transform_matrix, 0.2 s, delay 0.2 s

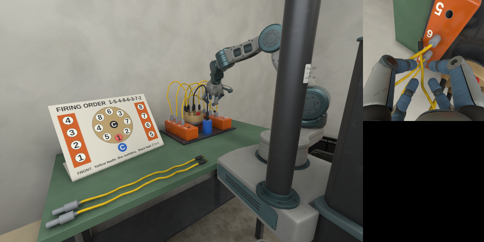R 628 -80 184, 58 -21 -78, 20 97 -11, 39, tips 0 -31 158, 27 0 157, 0 27 157, -28 0 157. Base. Camera -284 476 355, 90 -33 -27, -36 -93 -5
matrix: -0.786 0.204 0.584 0.628 0.098 0.973 -0.208 -0.080 -0.611 -0.107 -0.785 0.184; gripper: 0.039; thumb: 0.000 -0.031 0.158; index: 0.027 0.000 0.157; middle: 0.000 0.027 0.157; ring: -0.028 0.000 0.157
base: 0.000 0.000 0.000

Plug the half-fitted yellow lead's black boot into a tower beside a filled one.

matrix: -0.764 0.149 0.627 0.633 0.017 0.977 -0.212 -0.079 -0.645 -0.151 -0.749 0.189; gripper: 0.038; thumb: 0.000 -0.030 0.158; index: 0.026 0.000 0.158
